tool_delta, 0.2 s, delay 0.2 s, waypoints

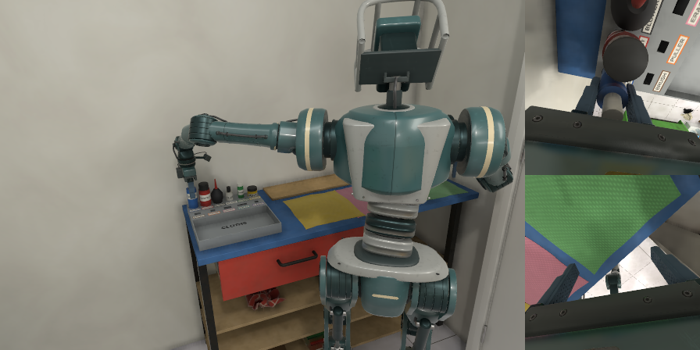R 672 582 1348, 0 100 0, 96 0 -27, 110. L -321 586 1303, 0 100 0, 31 0 -95, 38. Base. Camera 685, -2 37 93, 100 6 0

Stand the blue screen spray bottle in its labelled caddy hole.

R500500500 L500500510500501500497 B500500500
